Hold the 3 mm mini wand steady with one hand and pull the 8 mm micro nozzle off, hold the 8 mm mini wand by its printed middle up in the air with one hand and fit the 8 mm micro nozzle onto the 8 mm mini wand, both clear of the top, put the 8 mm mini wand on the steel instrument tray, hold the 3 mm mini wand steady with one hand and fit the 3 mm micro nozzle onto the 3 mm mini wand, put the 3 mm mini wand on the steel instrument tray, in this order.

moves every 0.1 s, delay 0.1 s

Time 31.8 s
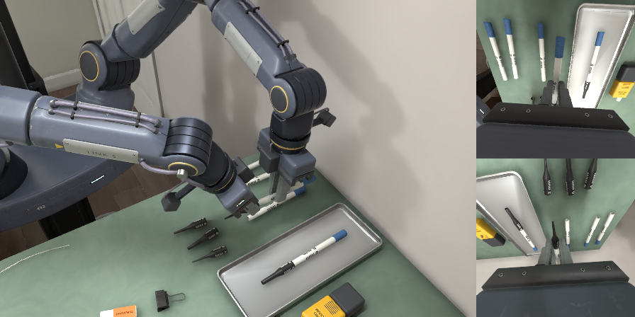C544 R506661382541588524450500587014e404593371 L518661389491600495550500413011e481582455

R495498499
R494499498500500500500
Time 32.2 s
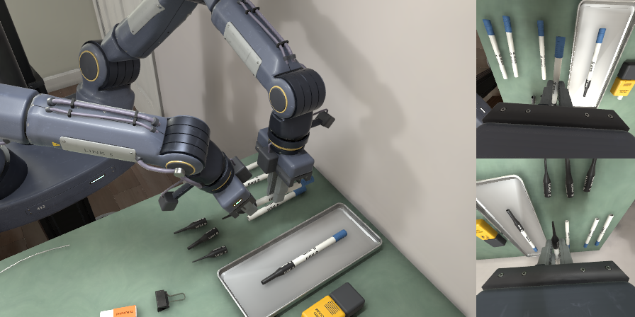C544 R504660381541588523450500587014e403592371 L516661388490599495549500413011e481582455

hold
R498499499500500501514
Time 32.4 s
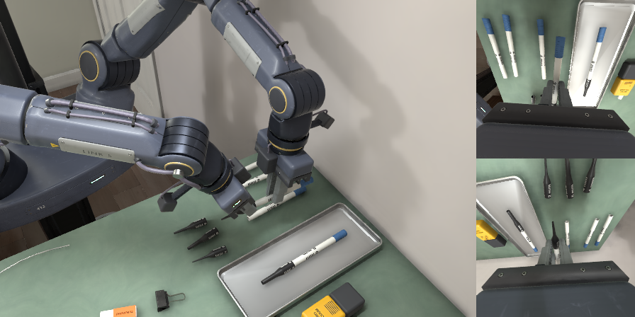C544 R504660381541588524450500587014e403592371 L516661388490599495549501413011e481582455

hold
hold
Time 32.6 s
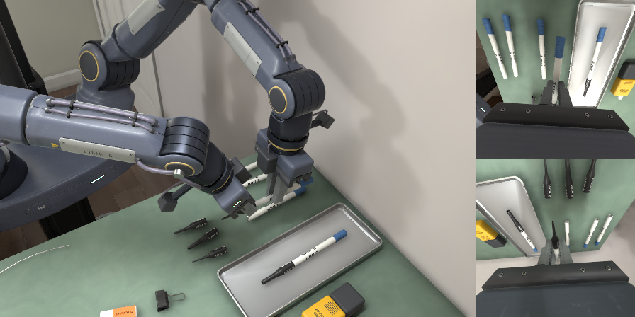C544 R504660381540588524450499587014e403592371 L516661388490599495549500413011e481582455

hold
hold
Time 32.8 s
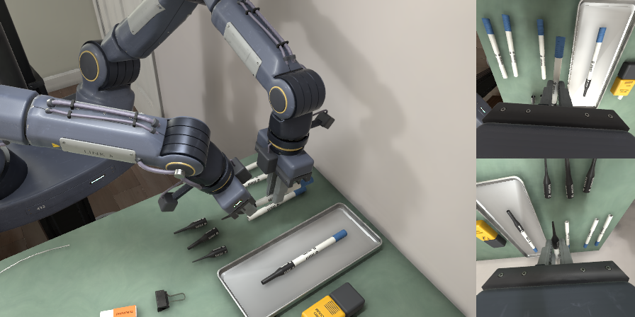C544 R504660381540588524450499587016e404592371 L516661388490599495550500413011e481582455

hold
hold
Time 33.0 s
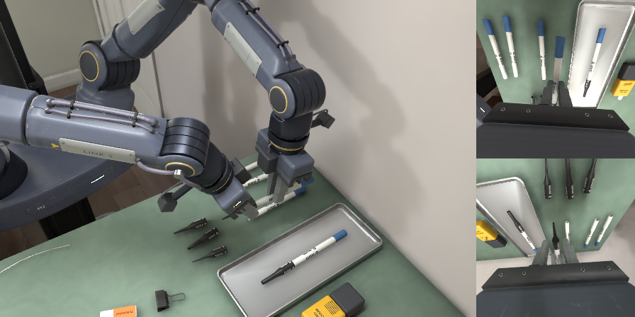C544 R504660381540588524450499587028e403592371 L517661388490599495550500413011e481582455

R498499501
hold
hold
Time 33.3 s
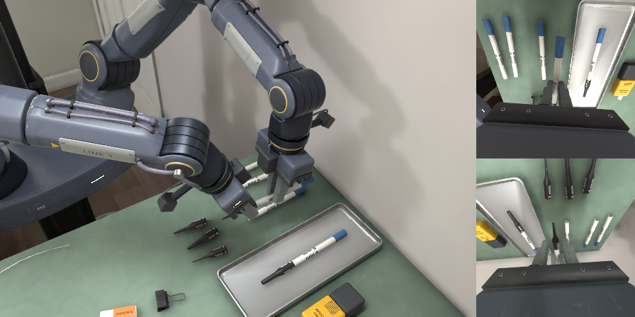C544 R504660381540589524450499587028e403592371 L517661388490599495550500413011e481582455

hold
R494489497
R487480494
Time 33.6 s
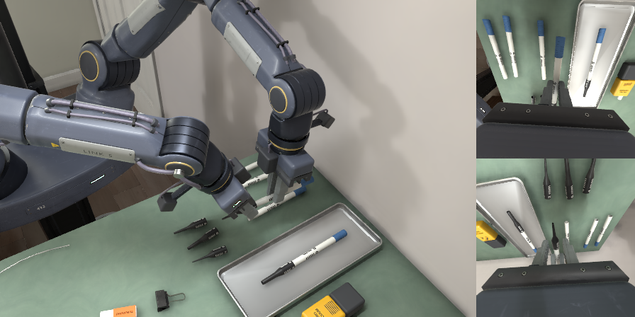C544 R504660381540589524450499587028e403592371 L517661388490599495550500413011e481582455

R475475487
R465478482 L499499499
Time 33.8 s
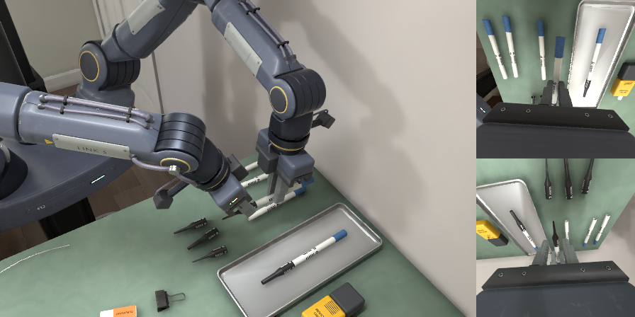C544 R502656380540588524450500587028e401589370 L517661388490599495550500413011e481582455

R459481478 L505502493500499500500
R459485478 L513506486500498500500
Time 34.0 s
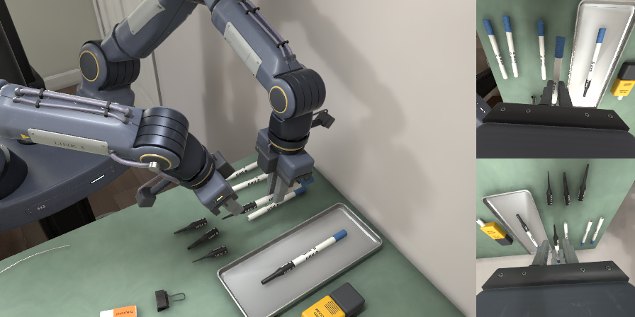C544 R495652376540588523450500587028e394585368 L517661388490599495550500413011e481582455

R467489482500500500500 L523512477500497500500
R478493488 L527518472499497499500
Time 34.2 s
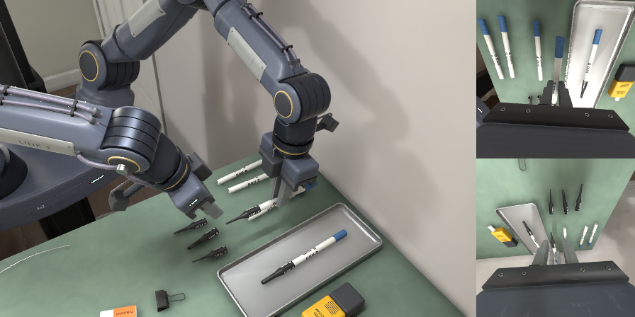C544 R487649371541588523450500587028e386580365 L519662385490599495551501414011e483585452

R488496494 L523528476499497499500
L514533485500497499500
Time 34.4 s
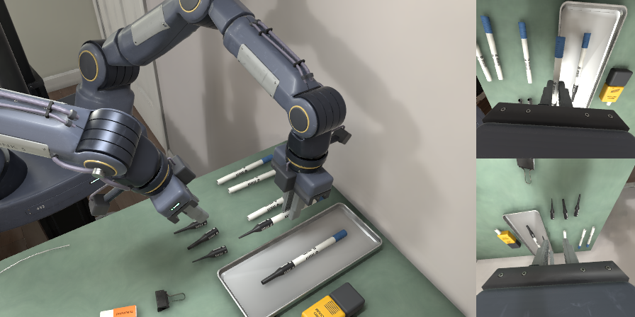C544 R482647368541588523451500587028e382578364 L525666379490599494553501415011e486592445

L507529494
L502521498
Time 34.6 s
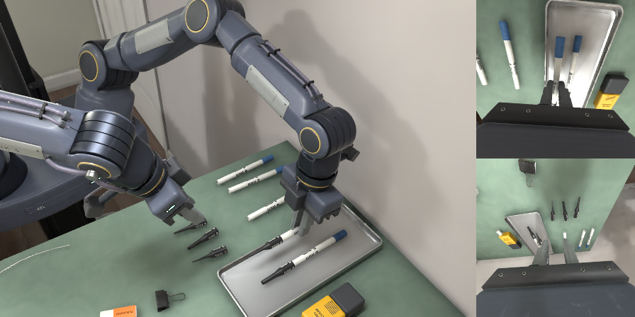C544 R481647368541588524450500587028e381578364 L529673376490599494554501416011e488598441

L499514501
L499510501
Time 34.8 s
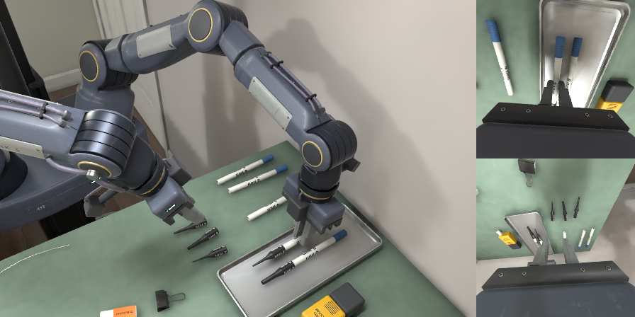C544 R481647368540588524450500587028e381578364 L530678375490599494555501416011e489600440

hold
L499501500
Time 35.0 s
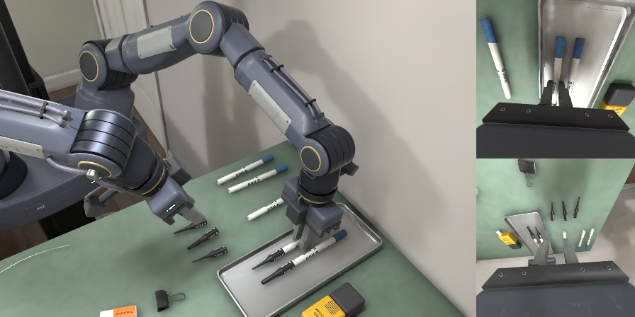C544 R481647368540588524450500587028e381578364 L529681375491599494555500416011e490601440

hold
hold
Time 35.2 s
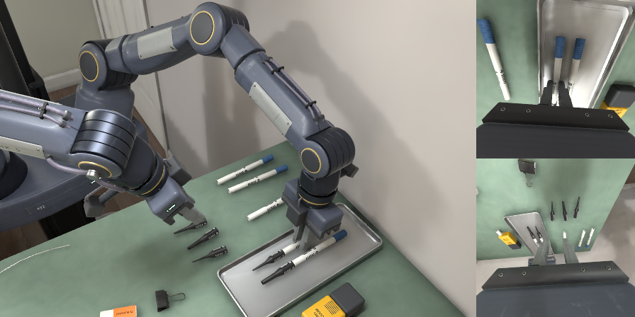C544 R481647368540588524450500587028e381578364 L530681375491599494555500416011e490601439

L498499500500500500510
L498499500500500500508
hold
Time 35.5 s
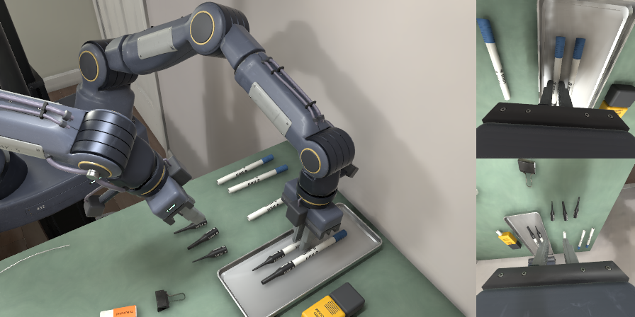C544 R481647368540588524450500587028e381578364 L529681375491599494555500416011e490601439

L499499501
hold
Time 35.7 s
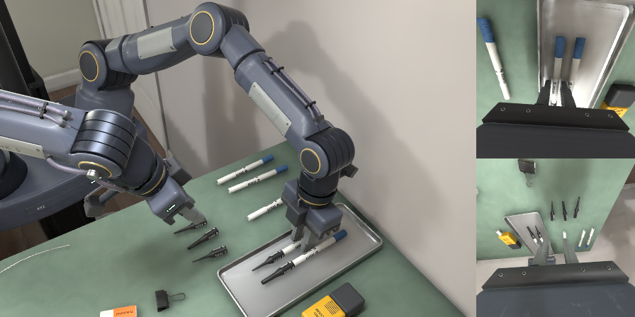C544 R481647368540588524450500587028e381578364 L529681375491599494555500416019e490601439

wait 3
L499490500
L498480500
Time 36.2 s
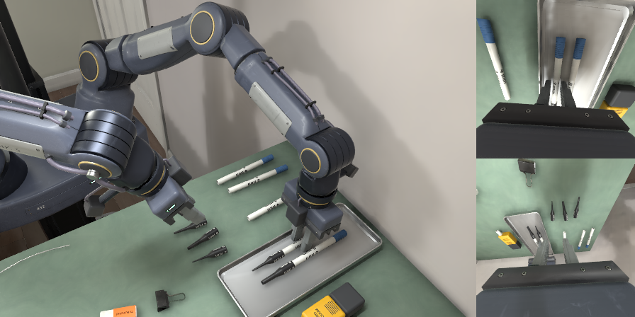C544 R481647368540588524450500587028e381578364 L529681375490599494555500416019e490601440

L495468502
L491462504
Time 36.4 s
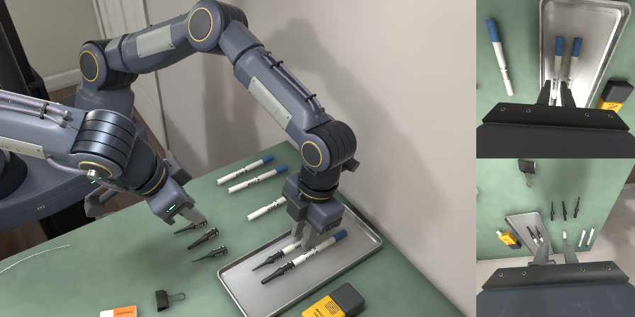C544 R481647368540588524450500587028e381578364 L529676375491599494555500416019e489600440

L483460509
L475464512
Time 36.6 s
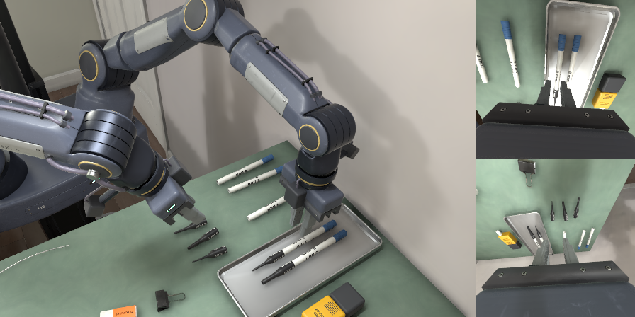C544 R481647368540588524450500587028e381578364 L527668376491599494555500416019e487596441

L471469514
L472474513
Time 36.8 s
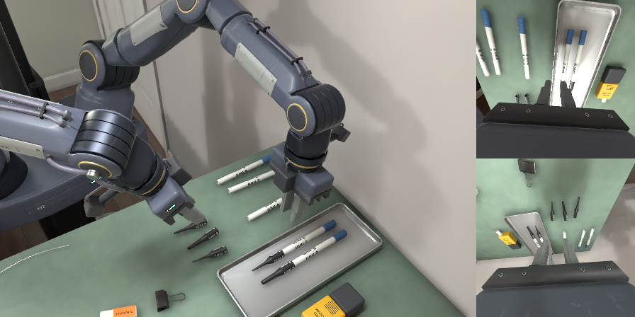C544 R481647368540588524450500587028e381578364 L522660379491599494555500416019e484589445

L478481511
L485487508
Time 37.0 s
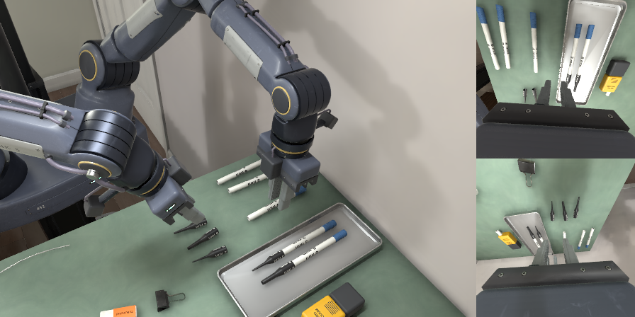C544 R481647368540588524450500587028e381578364 L516656382491599494555500416019e481583450

L492494504
hold
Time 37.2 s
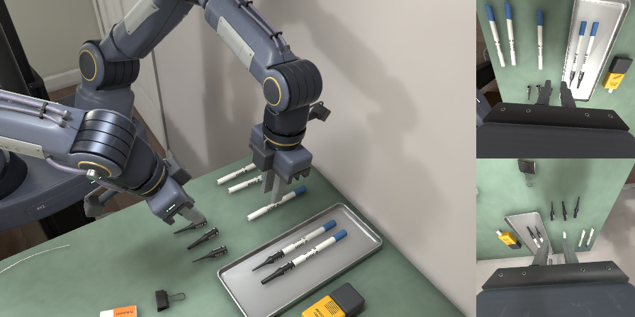C544 R481647368540588524450500587028e381578364 L514654383491599494555500416019e479581452

hold
hold
hold
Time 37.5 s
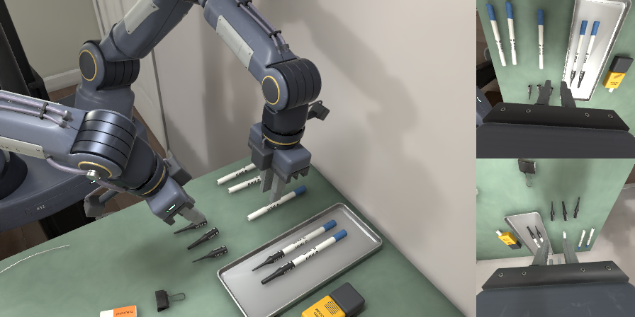C544 R481647368540588524450500587028e381578364 L514653383491599494555500416019e479580452

hold
L499500501
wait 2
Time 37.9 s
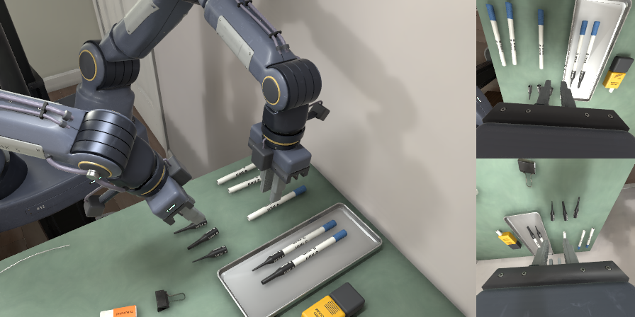C544 R481647368540588524450500587028e381578364 L514654383491599494555500416019e479580452

hold
hold
